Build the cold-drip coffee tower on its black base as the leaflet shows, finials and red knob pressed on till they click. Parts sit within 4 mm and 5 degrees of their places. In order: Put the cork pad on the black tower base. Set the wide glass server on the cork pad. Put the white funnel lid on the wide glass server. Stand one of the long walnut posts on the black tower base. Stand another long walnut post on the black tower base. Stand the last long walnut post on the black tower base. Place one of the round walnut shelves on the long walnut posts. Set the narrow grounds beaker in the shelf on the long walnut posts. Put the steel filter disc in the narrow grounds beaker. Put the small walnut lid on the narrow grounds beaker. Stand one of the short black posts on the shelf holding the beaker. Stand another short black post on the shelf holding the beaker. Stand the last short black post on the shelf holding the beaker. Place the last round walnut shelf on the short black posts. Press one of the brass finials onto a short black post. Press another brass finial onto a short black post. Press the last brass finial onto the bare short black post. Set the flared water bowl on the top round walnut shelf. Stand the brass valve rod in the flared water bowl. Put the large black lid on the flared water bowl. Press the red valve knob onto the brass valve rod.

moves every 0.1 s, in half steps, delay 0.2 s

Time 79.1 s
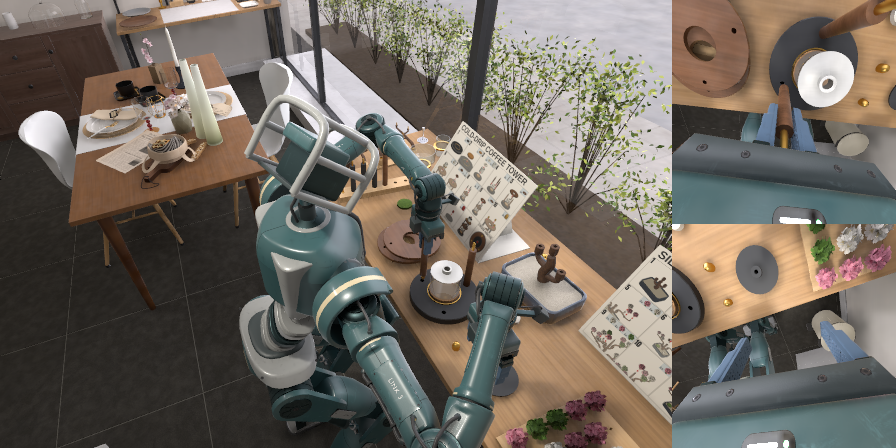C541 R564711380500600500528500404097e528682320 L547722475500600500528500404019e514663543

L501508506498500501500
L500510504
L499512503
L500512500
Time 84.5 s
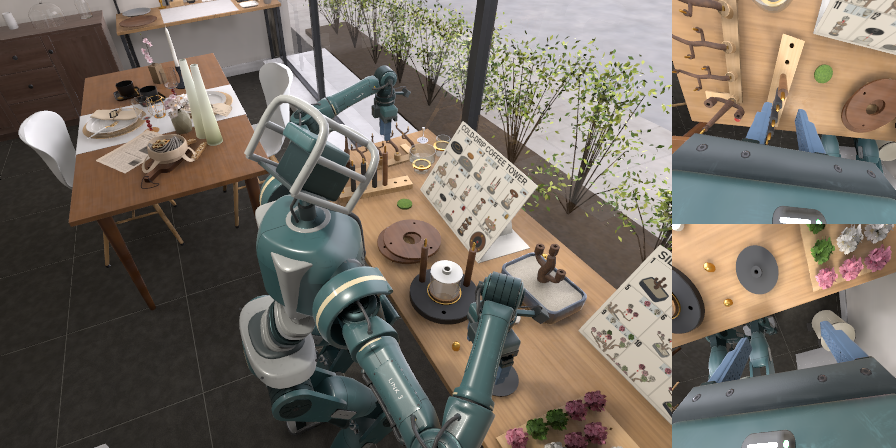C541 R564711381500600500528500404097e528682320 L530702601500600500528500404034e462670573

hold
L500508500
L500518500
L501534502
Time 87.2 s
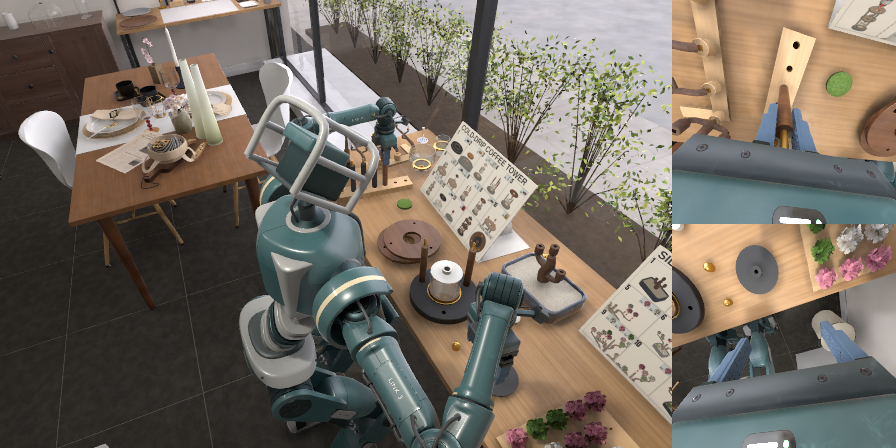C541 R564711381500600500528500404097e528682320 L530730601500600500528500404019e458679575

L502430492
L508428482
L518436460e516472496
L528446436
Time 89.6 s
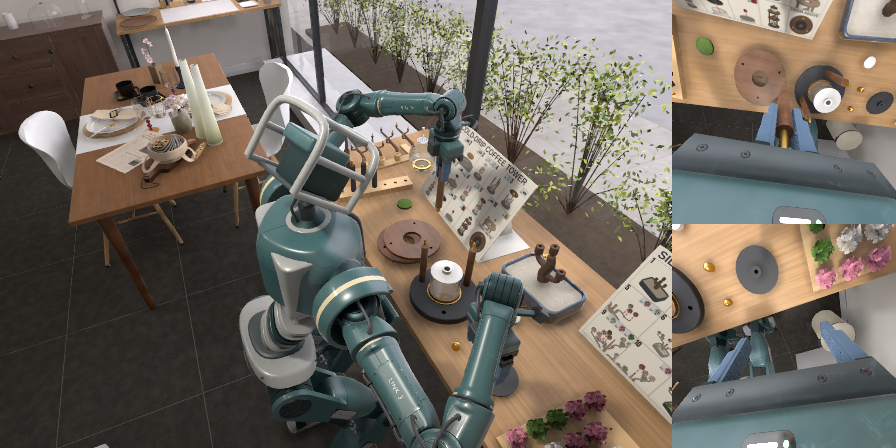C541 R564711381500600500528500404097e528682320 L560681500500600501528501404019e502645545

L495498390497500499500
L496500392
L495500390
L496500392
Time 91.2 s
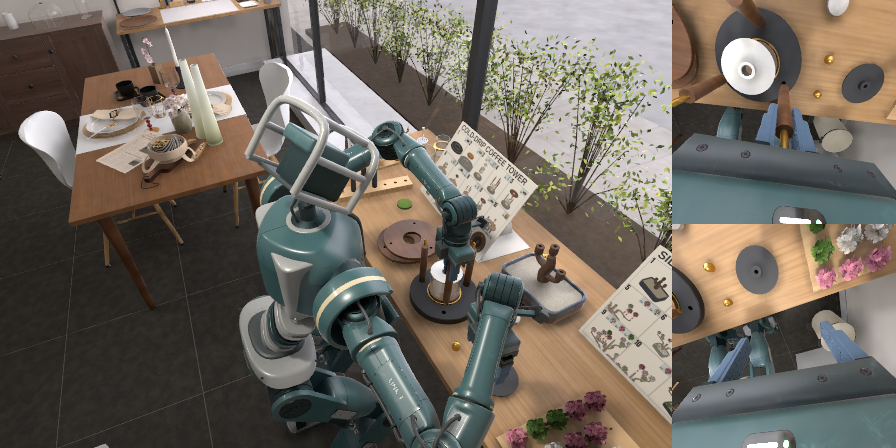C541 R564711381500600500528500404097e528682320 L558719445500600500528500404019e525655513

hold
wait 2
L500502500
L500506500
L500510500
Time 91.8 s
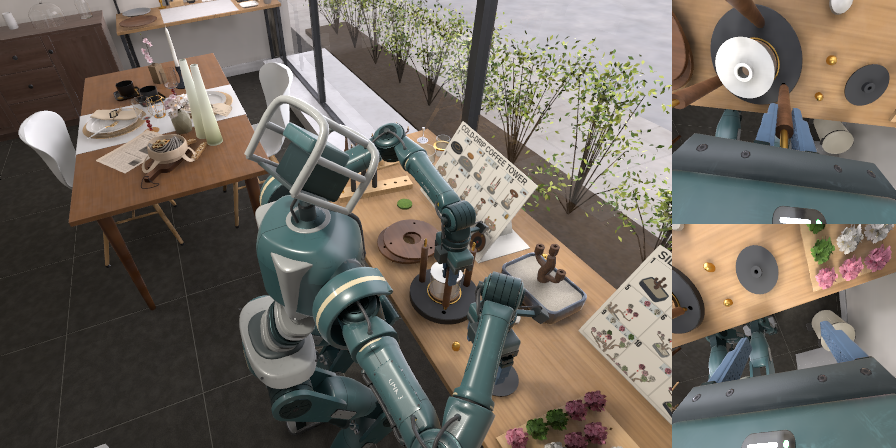C541 R564711381500600500528500404097e528682320 L558722445500600500528500404019e525656513

L497510499
L497510499
L500510500
L500512500
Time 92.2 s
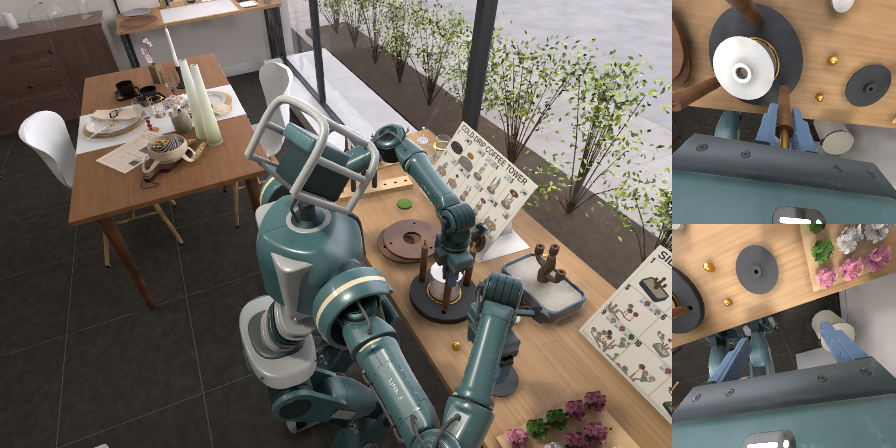C541 R564711381500600500528500404097e528682320 L558724445500600500528500404019e526657513

L500512500
L500510500
L500510500
L500512500
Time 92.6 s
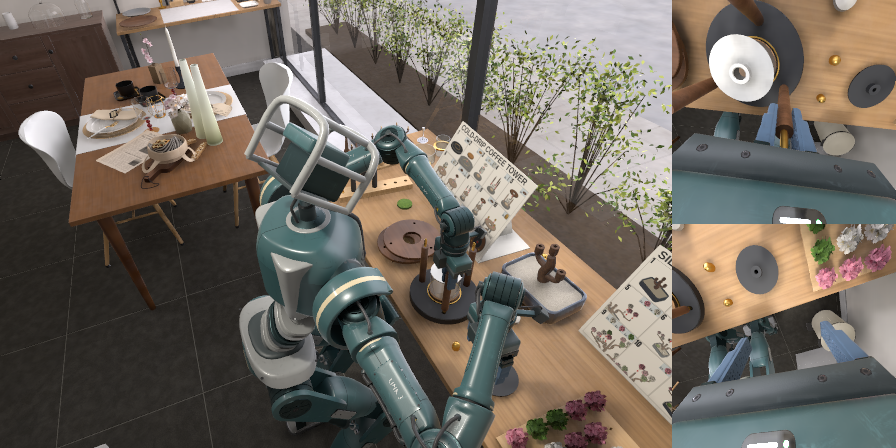C541 R564711381500600500528500404097e528682320 L558726445500600500528500404019e526658513

L500512500
L500510500
L502510499
L502508499
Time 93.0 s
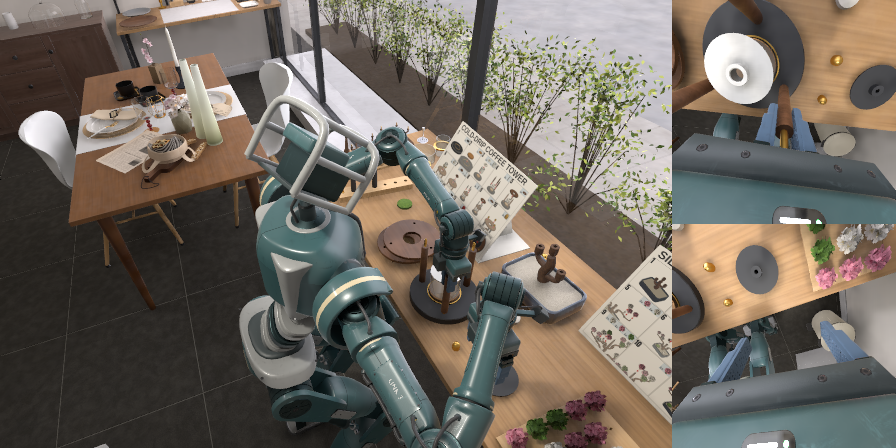C541 R564711381500600500528500404097e528682320 L558729445500600500528500404019e527659513

hold
hold
L500500500500500500515
hold
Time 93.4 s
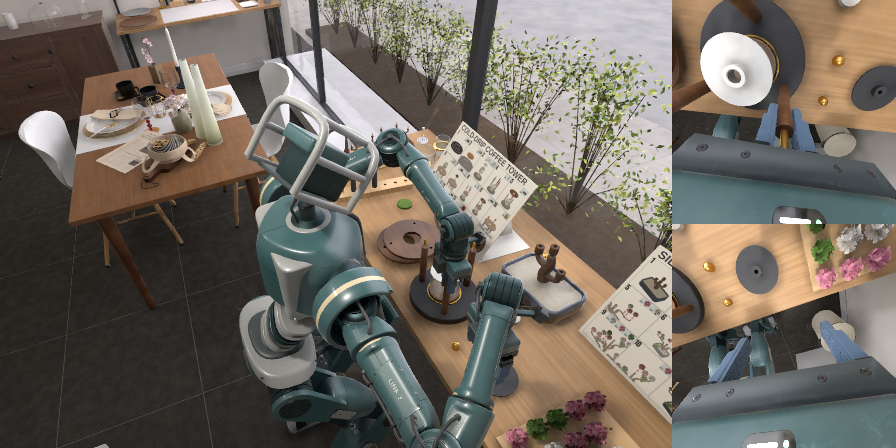C541 R564711381500600500528500404097e528682320 L558730445500600500528500404019e527660513

hold
hold
hold
hold
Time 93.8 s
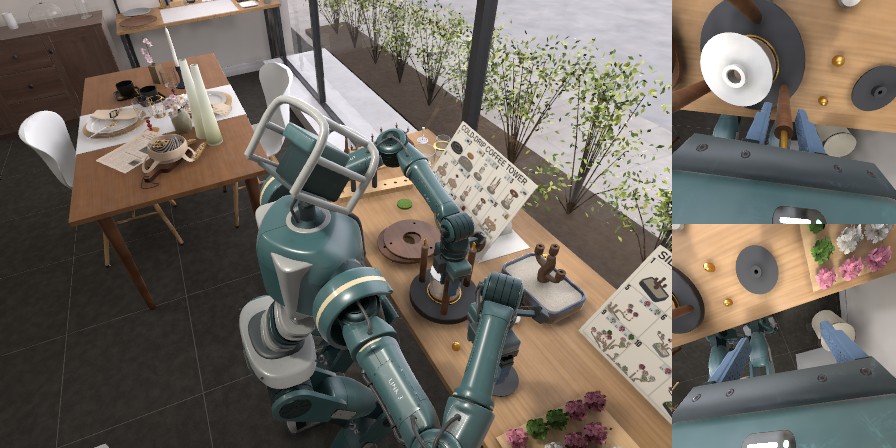C541 R564711380500600500528500404097e528682320 L558730445499600500528500404034e527660513

L501490502
L501478502
L500462500
L500446500
L500436500
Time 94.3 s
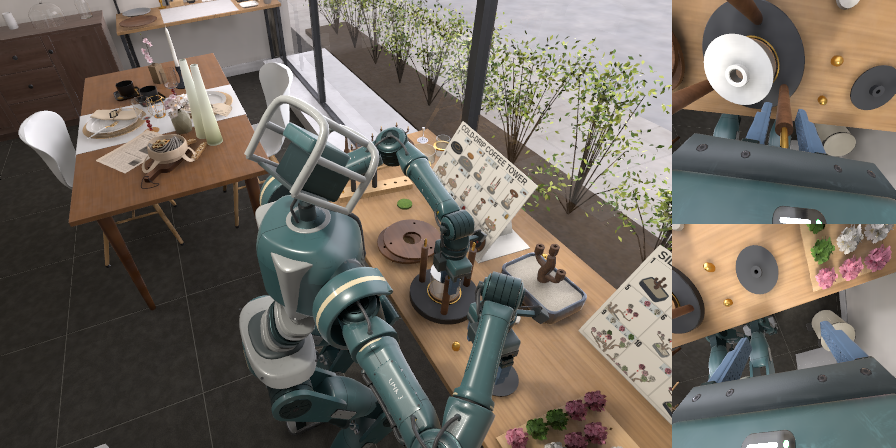C541 R564711381500600500528500404097e528682320 L558728445500600500528500404034e527659513

L499432503500500500540
L499432510500500500540
L500434523500498500540
L499452551500494500500
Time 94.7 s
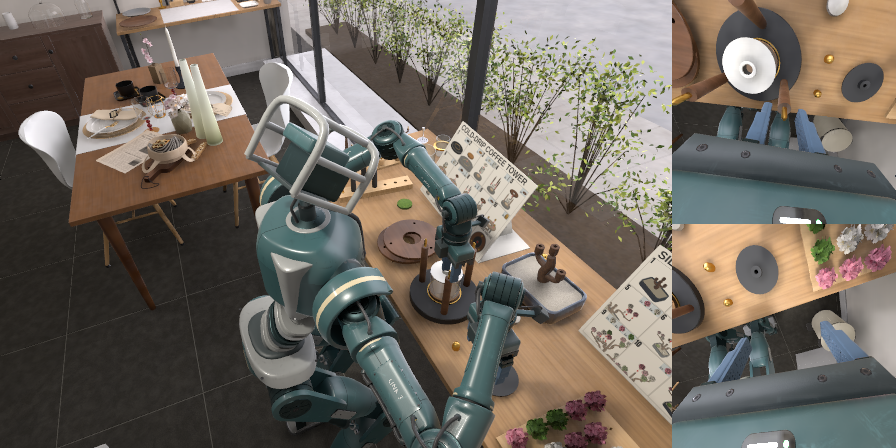C541 R564711380500600500528500404097e528682320 L558715446500600500528500404038e524653514

L498476577500490500500
L497504592500486500500
L497528596500486500500
L496548594500486500500
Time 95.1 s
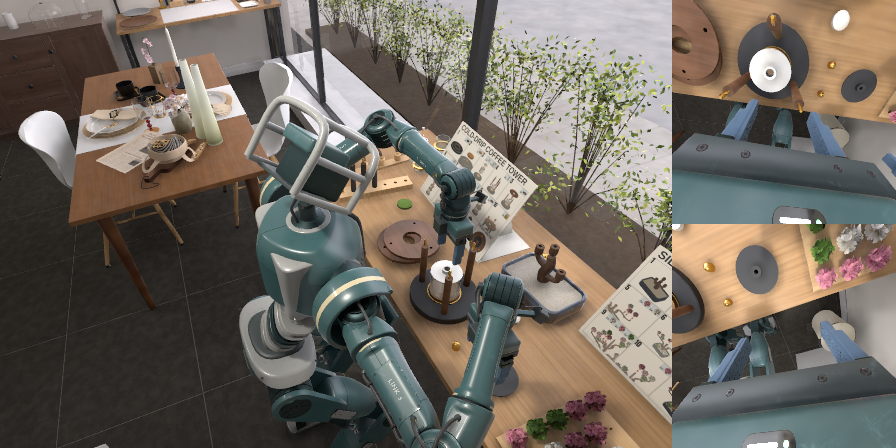C541 R564711380500600500528500404097e528682320 L558705456500600500532500405074e519649522

L496562590501484502500
L498568584501484502500
L498568584502486499500
L498568584502486499500e467528556
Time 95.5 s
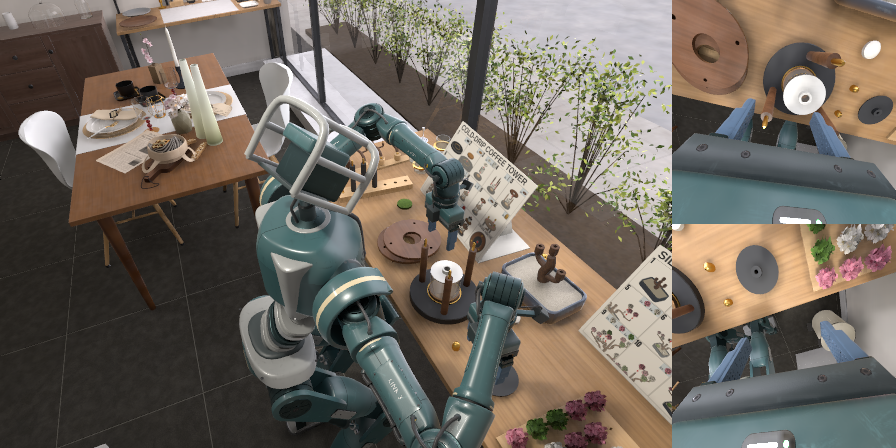C541 R564711381500600500528500404097e528682320 L557714477500600500543500410078e513653539

L498568584500486500500e465530552
L497566583500486500500e465532548
L497562575500488500500
L498546557500490500500
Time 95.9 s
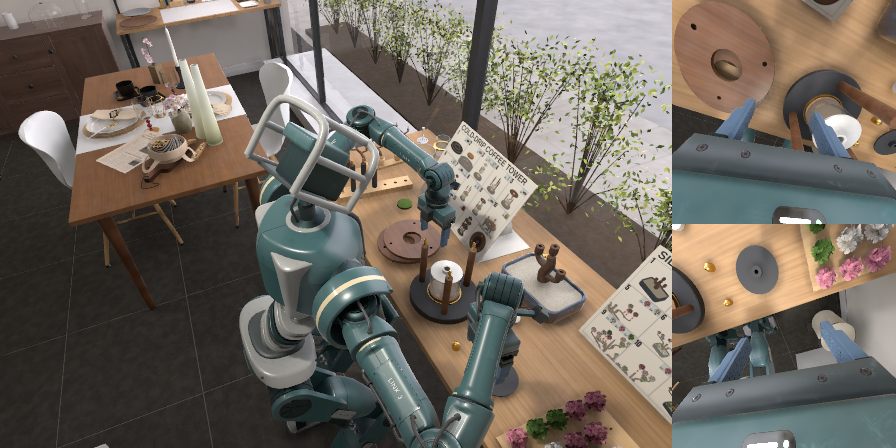C541 R564711381500600500528500404097e528682320 L556729495500600500553500415078e506660551

L499528535
L500512516
L500504504502498499500
hold
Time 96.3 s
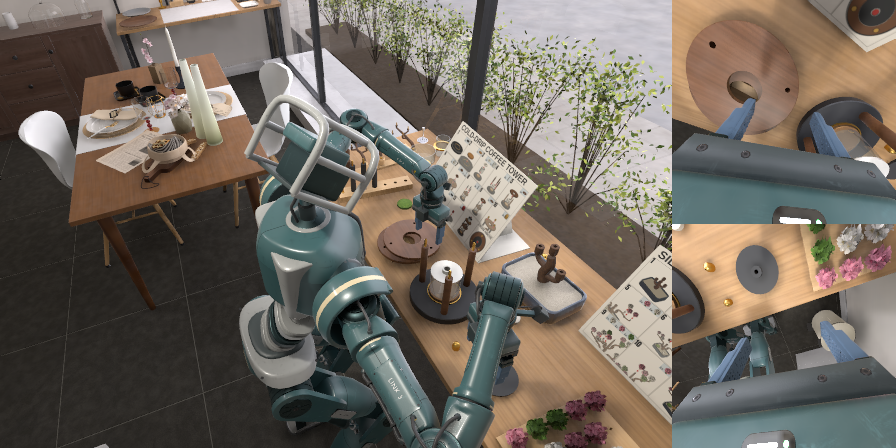C541 R564711381500600500528500404097e528682320 L556739508500600499559499419078e501666557

hold
hold
L498508501
L497520499
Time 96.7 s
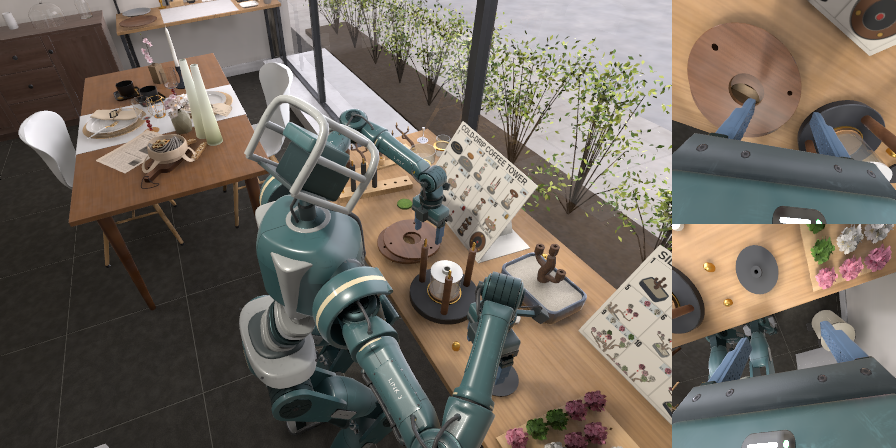C541 R564711380500600500528500404097e528682320 L556740508501600500559500420078e500666558

L496538500
L493552500
L494556501
L497548499
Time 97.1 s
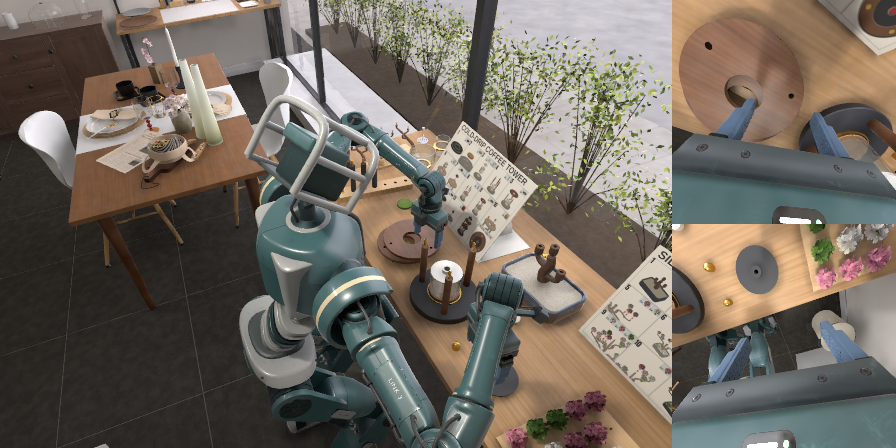C541 R564711380500600500528500404097e528682320 L555746509500600500559500419078e501668558

L500534500
L498518501
L500506500
L500502500
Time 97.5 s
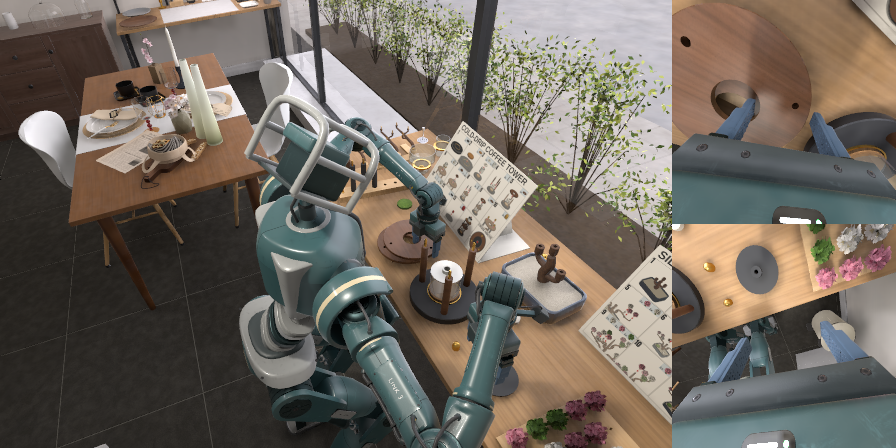C541 R564711381500600500528500404097e528682320 L554755509500600500559500419078e502674558

hold
hold
L500500500500500500481
hold
hold
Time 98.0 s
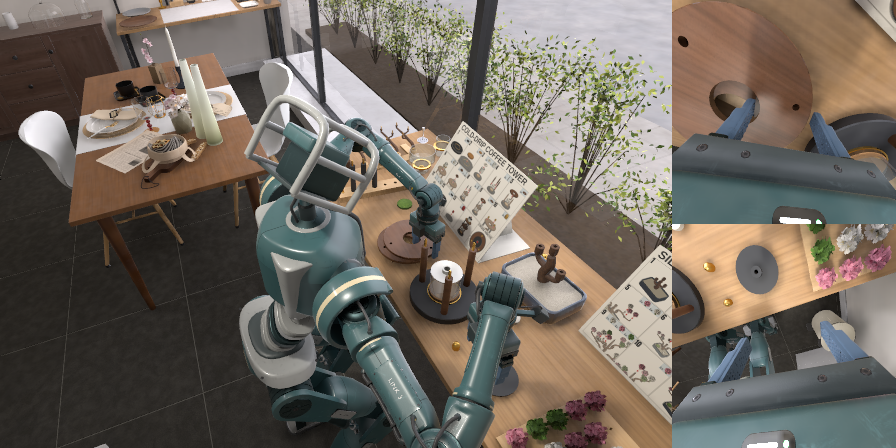C541 R564711381500600500528500404097e528682320 L554755509501600500559500419077e502674558

hold
hold
hold
L500500500500500500490
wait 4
L500494500
L500484500
L502466496501504502500
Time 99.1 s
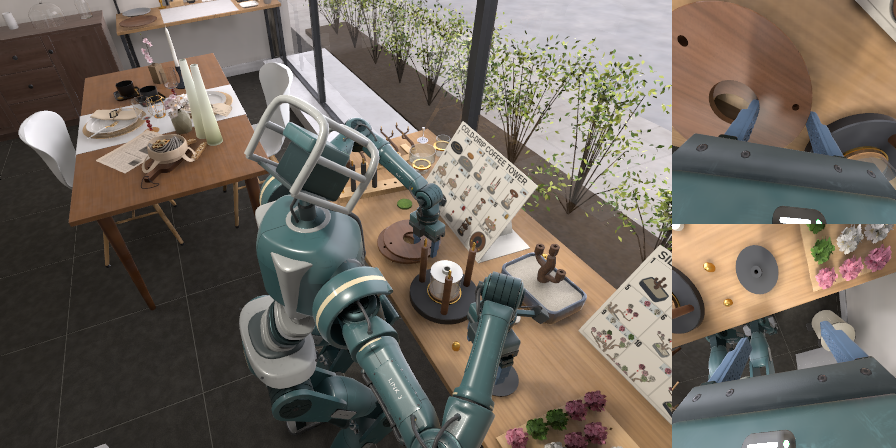C541 R564711381500600500528500404097e528682320 L554755509501600500559500419065e502674558

L505452493501510502500e500474496
L510444485500518500500e502468492
L513442479500526500500e508470486
L517442474501532502500
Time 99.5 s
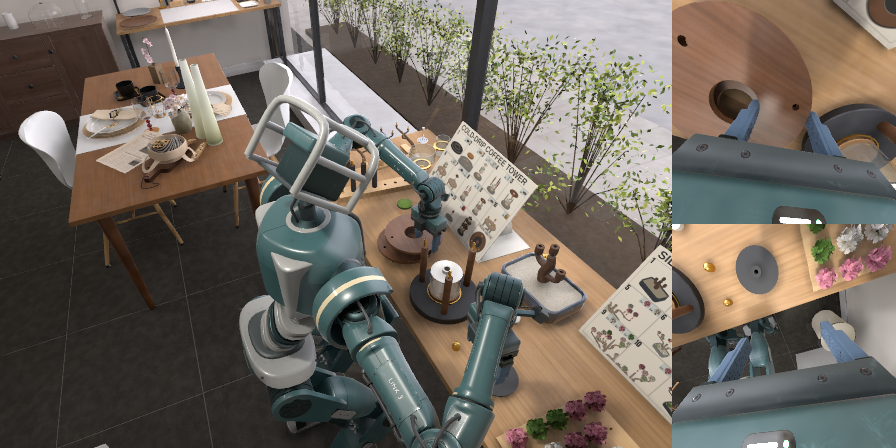C541 R564711380500600500528500404097e528682320 L555747507500600500555500416065e502671557

L521444472501534502500
L521444472500536500500
L520444470499536498500
L520446470500536500500
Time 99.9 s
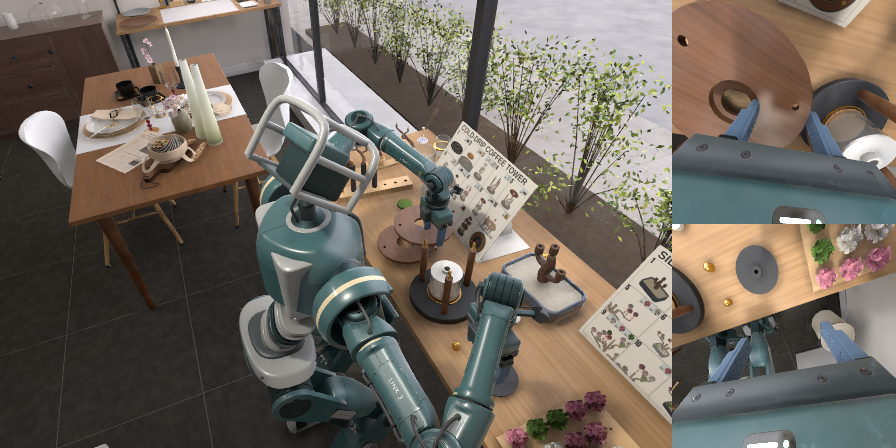C541 R564711380500600500528500404097e528682320 L559735501500600500533500406065e505665554

L521446472502536499500
L522444469502536499500
L520444470500536500500
L520446470500536500500
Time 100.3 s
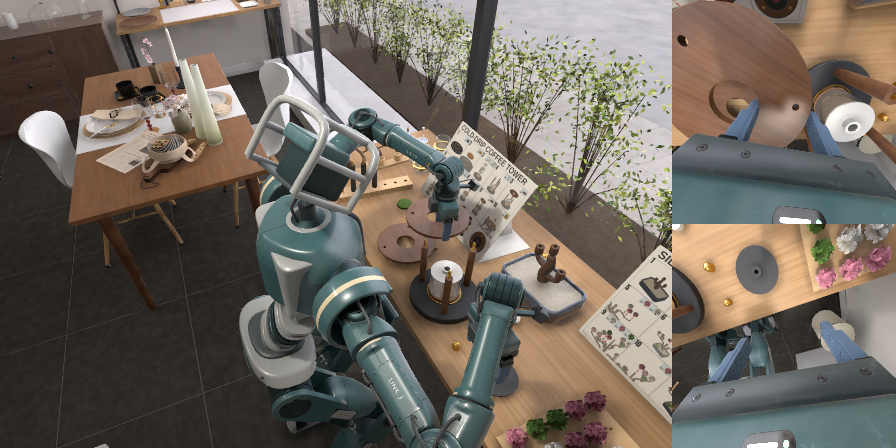C541 R564711381500600500528500404097e528682320 L563723495500600500506500400065e508661549

L521446472500536500500
L519448473500534500500
L517452474500530500500
L512464481502522499500
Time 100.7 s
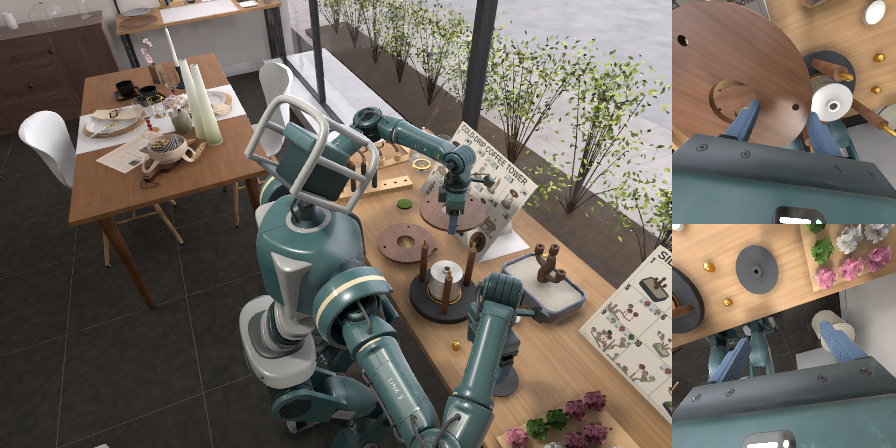C541 R564711381500600500528500404097e528682320 L568711489500600499478499402065e512657542

L509478488502514499500
L504490495
L502496499500502500500
hold
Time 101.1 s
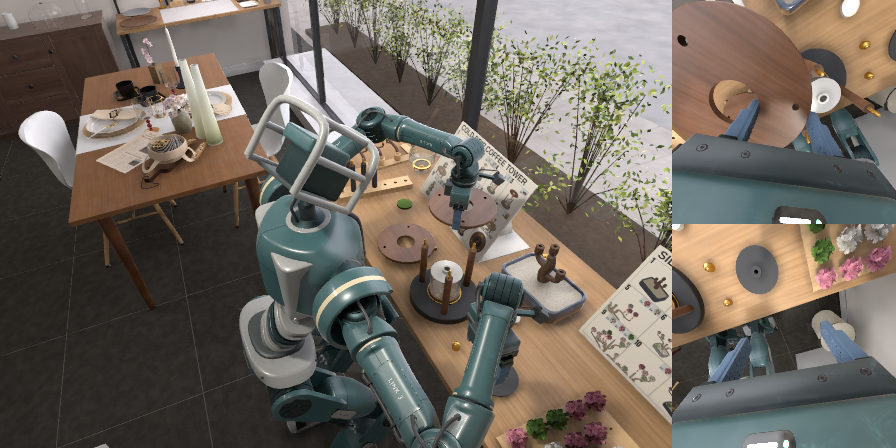C541 R564711380500600500528500404097e528682320 L570704485500600500464500407065e515655537

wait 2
L496502489
L490502474
L479504452502500499500
L471506434
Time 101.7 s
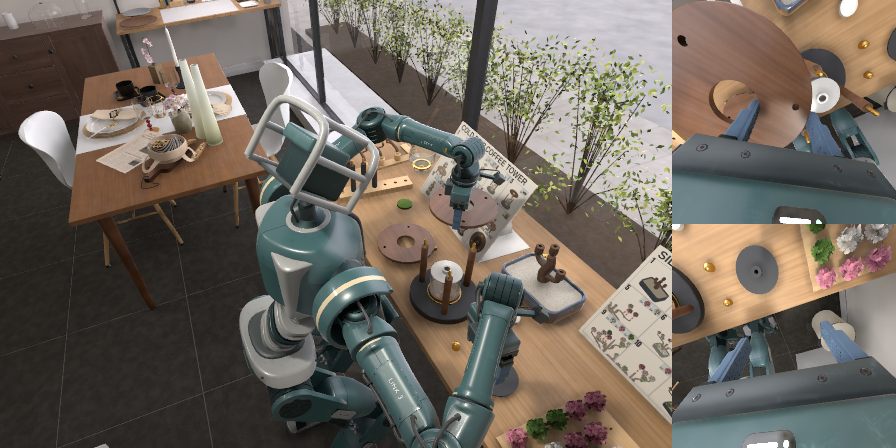C541 R564711381500600500528500404097e528682320 L570705484500600500464499407065e515655537

L467508422
L467510418
L467510418e515488454
L468510419e514488453
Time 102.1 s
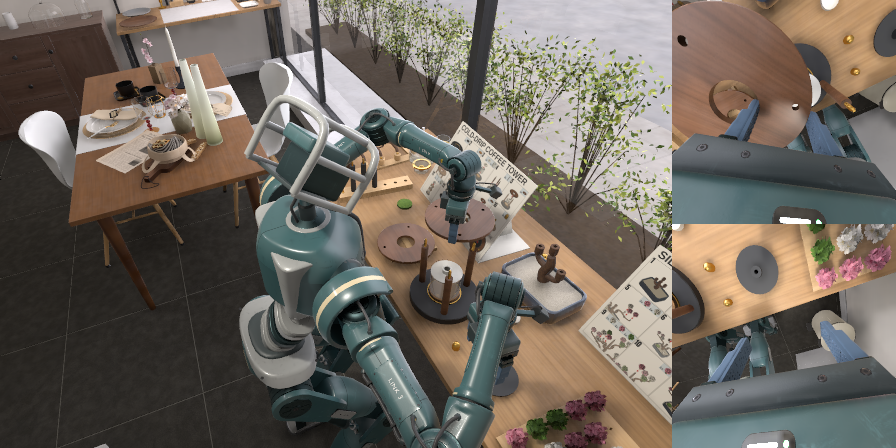C541 R564711380500600500528500404097e528682320 L565706471500600500464500407065e518654531

L472512431500498500500e513494458
L478514446e511500466
L486514467e507502480
L494510485e502502492
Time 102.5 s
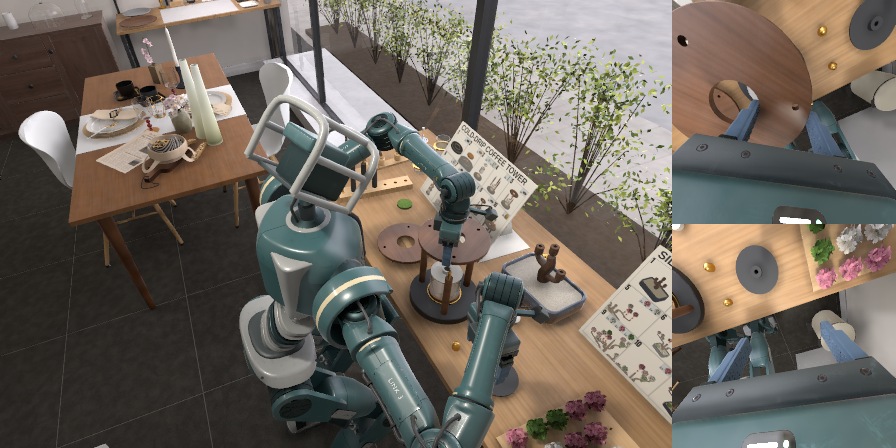C541 R564711380500600500528500404097e528682320 L558709454500600500464500407065e522652521

L498506497
hold
hold
hold
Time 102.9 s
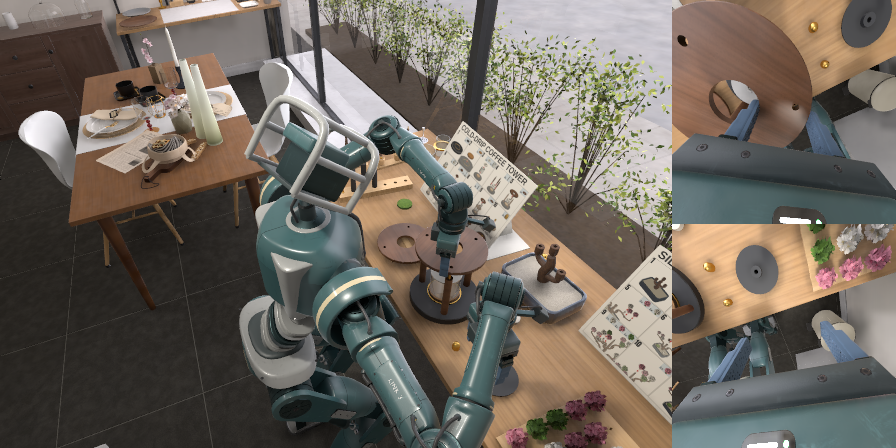C541 R564711381500600500528500404097e528682320 L556711449500600500465500406065e523652518

L501502502
L501506502
L500508500
L500508500
L500508500
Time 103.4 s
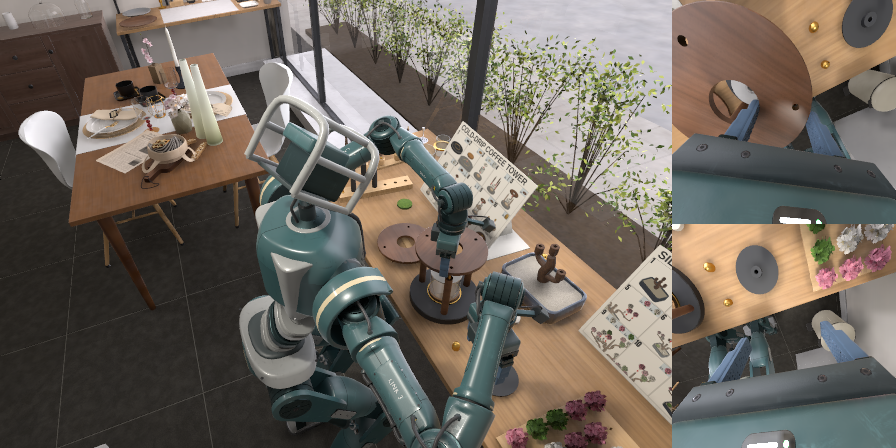C541 R564711381500600500528500404097e528682320 L556712449500600500465500406065e523653518

L500506500
hold
L500500500
hold
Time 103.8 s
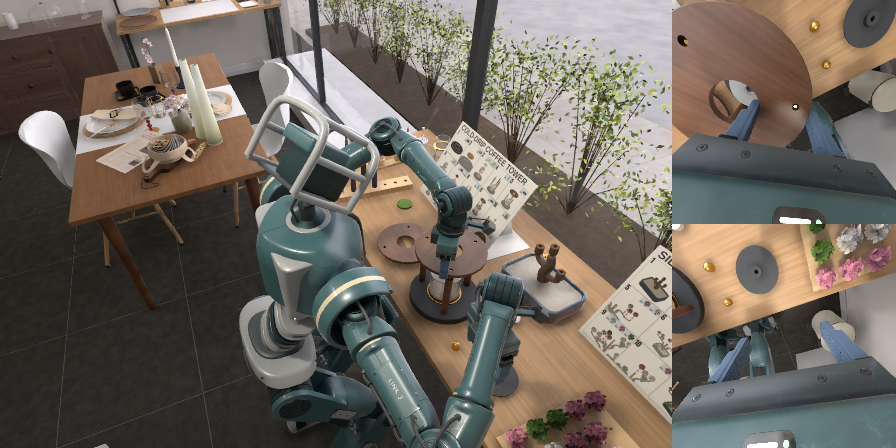C541 R564711381500600500528500404097e528682320 L556714449500600500465500406065e523654518

hold
L500502500
L500508500
L500514500
L500516500
L500516500
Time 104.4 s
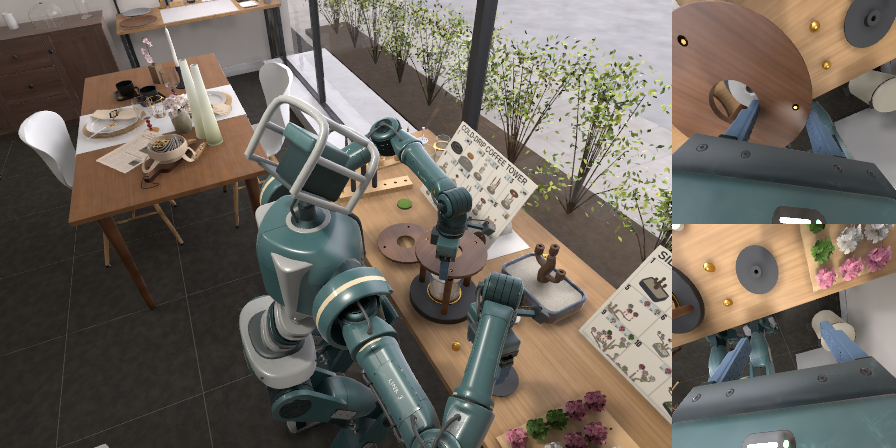C541 R564711381500600500528500404097e528682320 L556715449500600500465500406065e524654518

L500514500
L500510500
L500506500
hold
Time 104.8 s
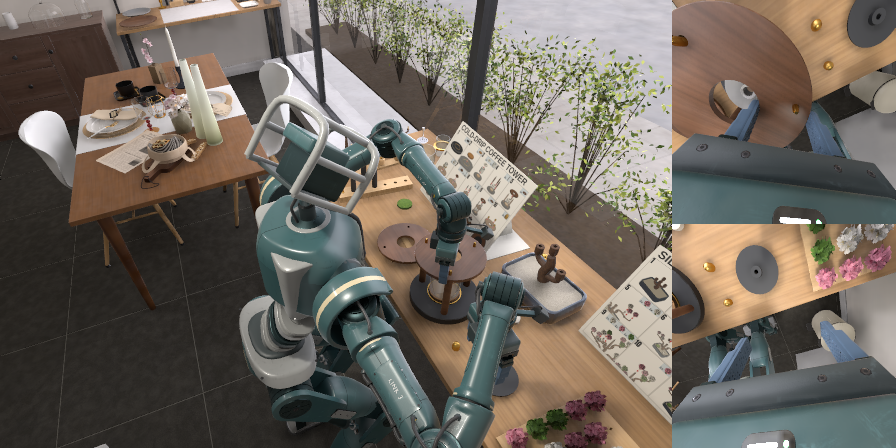C541 R564711381500600500528500404097e528682320 L556719449500600500465500406065e524656518

hold
L501500502500500500514
L501500502500500500511
hold
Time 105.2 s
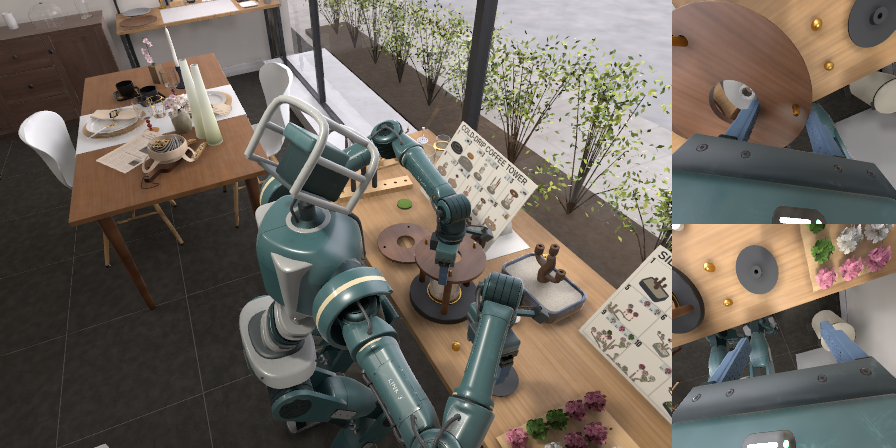C541 R564711381500600500528500404097e528682320 L556719449500600500465500406065e524656518

hold
hold
hold
L500492500
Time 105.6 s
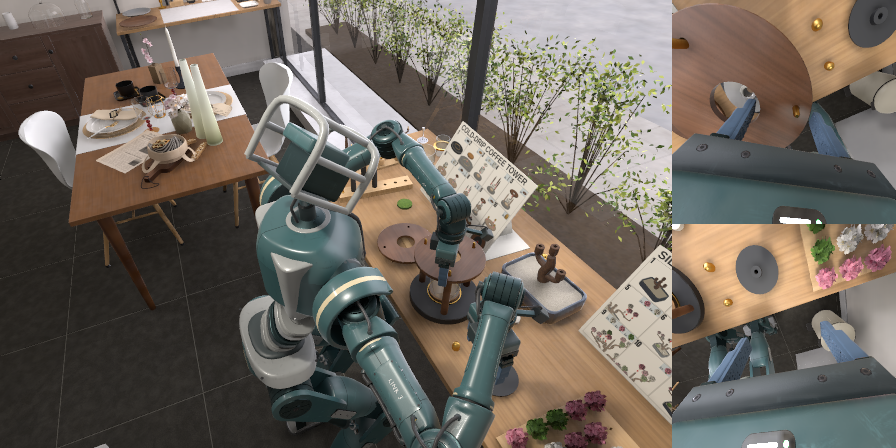C541 R564711380500600500528500404097e528682320 L556719449500600500465500406076e524656518

L500480500
L500466500
L500456500
L500460500
L500470500
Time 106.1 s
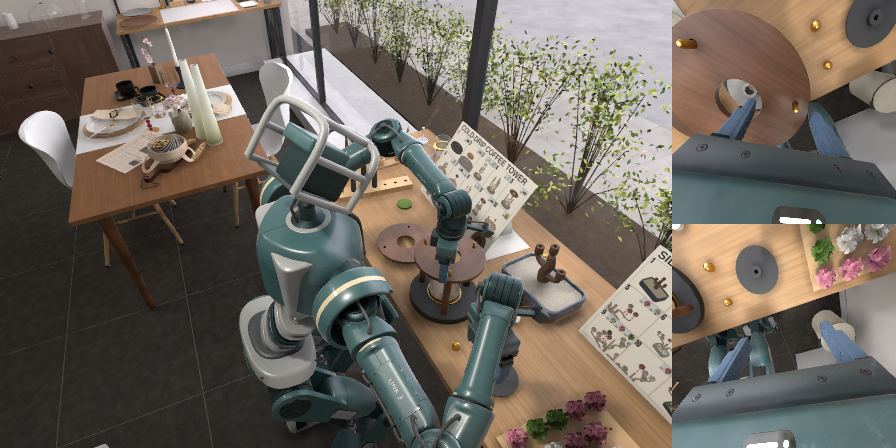C541 R564711380500600500528500404097e528682320 L556715449500600500465500406076e524654518

L500484500
hold
hold
hold
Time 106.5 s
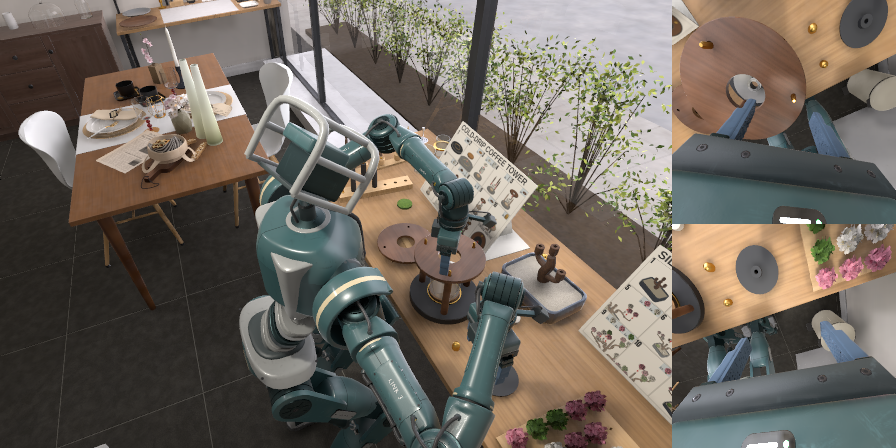C541 R564711380500600500528500404097e528682320 L556708449500600500465500406076e522651518

B499501498
B498505491
B496510481
B494516471
B492521461
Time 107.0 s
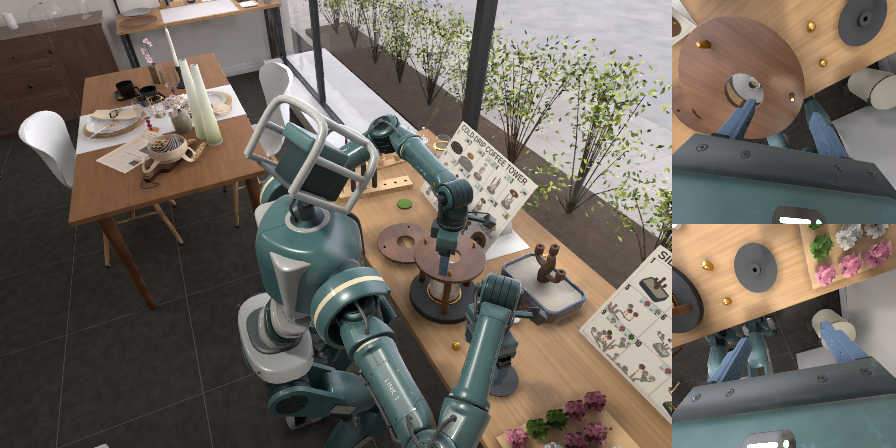C541 R562711380500600500526500404097e526682320 L555709448500600500463500407076e523651517

B490526453
B488530447
B488533441
B487535437
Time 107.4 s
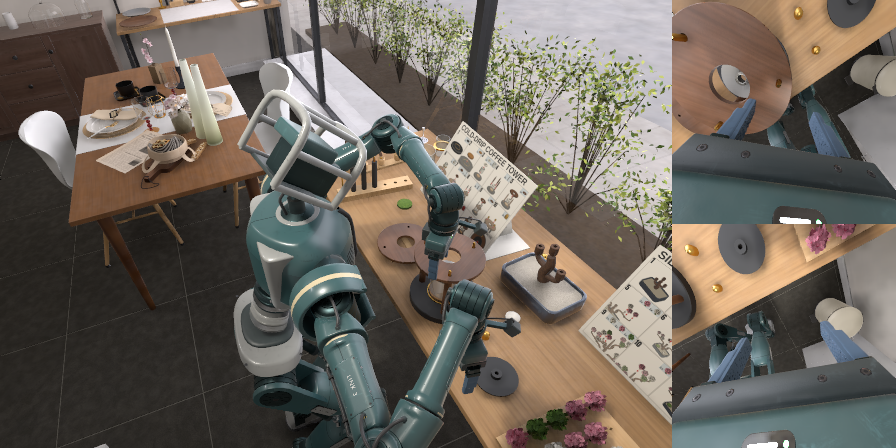C541 R546711376500600500514500401097e506682320 L548709445500600500452500412076e525652517

B487536434
B487537433
B487537433
B487535436
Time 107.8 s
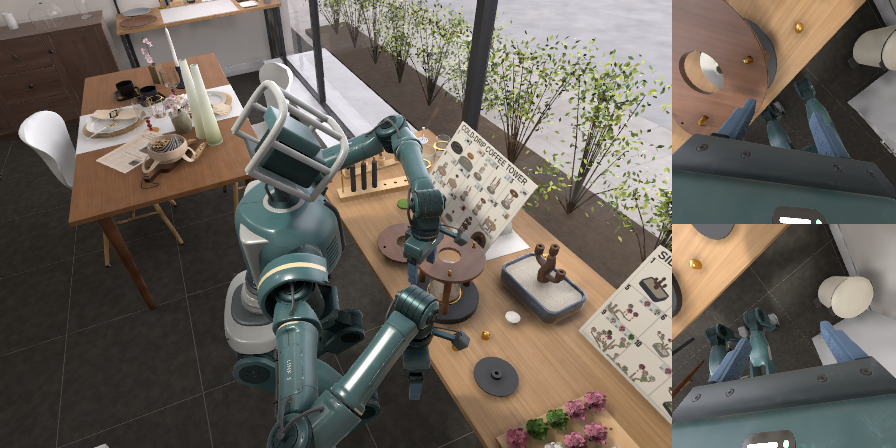C541 R522711374500600500495500400097e472682327 L537708441500600500436500423076e528652517

B488533439
B489531444
L500500500 B490527450
B491523457
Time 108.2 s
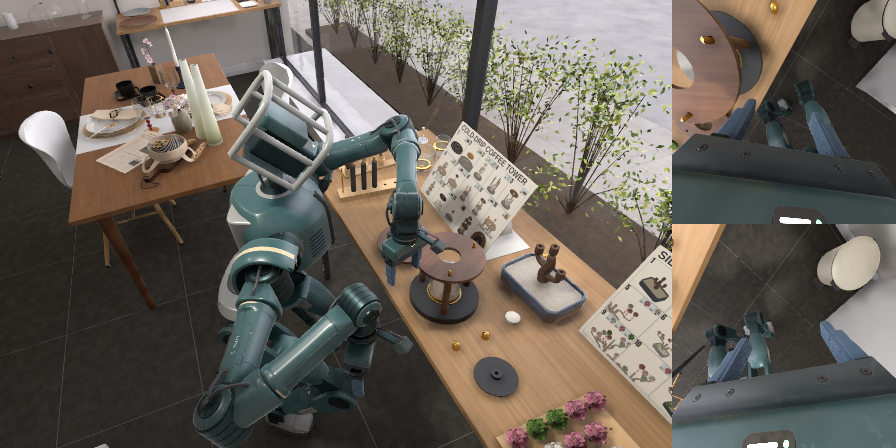C541 R497711377500600500476500403097e439682340 L525708440500600500422500437076e531651516

B492518466
B494513476
B497508486
B499504493
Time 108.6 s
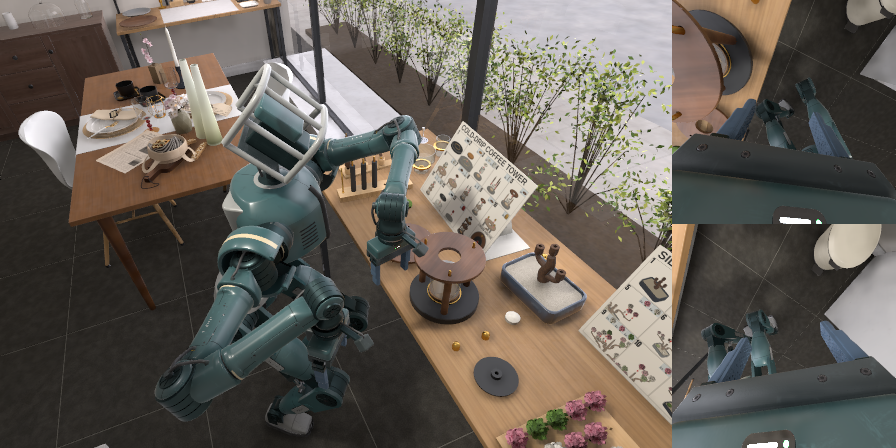C541 R483711381500600500464500407097e419682353 L518708440500600500415500447076e533651515

B497503491
B491507481
B485512468
B480517456
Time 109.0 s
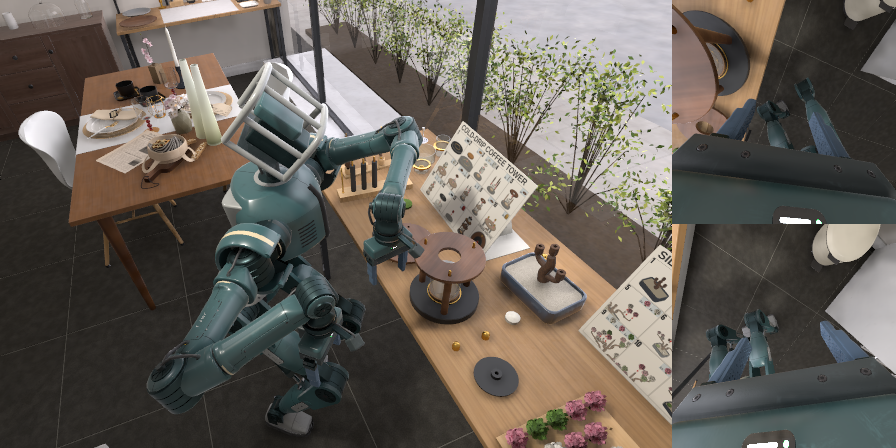C541 R479711382500600500461500408097e413682357 L516709440500600500413500450076e533651514

B477521445
B474524437
B471527430
B469529426
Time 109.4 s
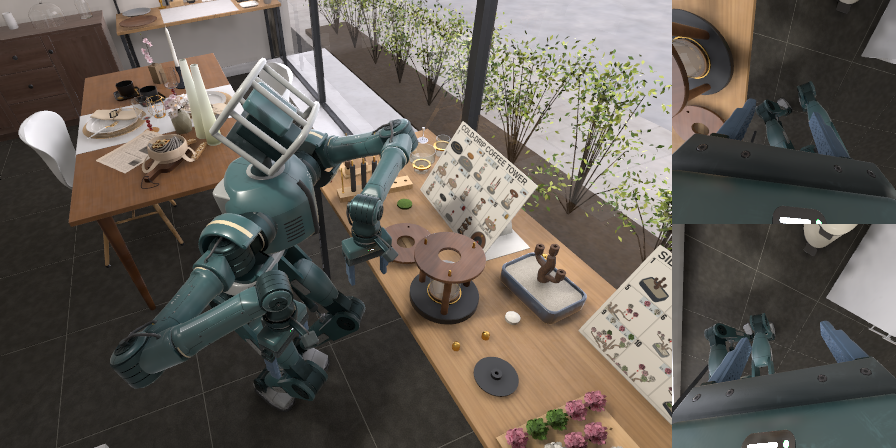C541 R456711387500600500448500414097e391682370 L502709439500600500407500463076e530651511

B468530424
B469530424
B470529427
B472527431
